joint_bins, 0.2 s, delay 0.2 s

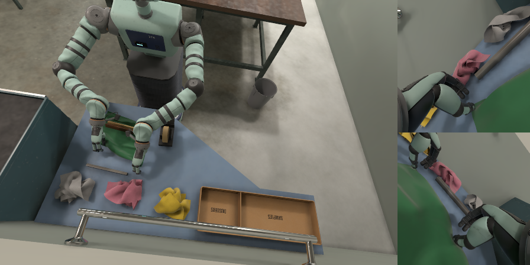R joints 75 41 -54 90 47 -82 88, 693 -109 17, 24 0 -97, 97 0 24, 19, tips 13 24 105, 18 56 106, 4 56 106. L joints 96 36 -83 63 56 -58 88, 768 88 17, 24 0 -97, -97 0 -24, 19, tips 13 -23 105, 18 -55 105, 3 -55 105. Torso joints 118. Base. Camera 961 297 875, -44 5 -90, -12 99 11

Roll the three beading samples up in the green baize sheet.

128 130 129 122 128 136 121 63 128 128 128 128 128 128 128 128 128 128 128 128 128 128 128 128 66 127 129 127 128 128 128 128 128 128 128 128 128 128
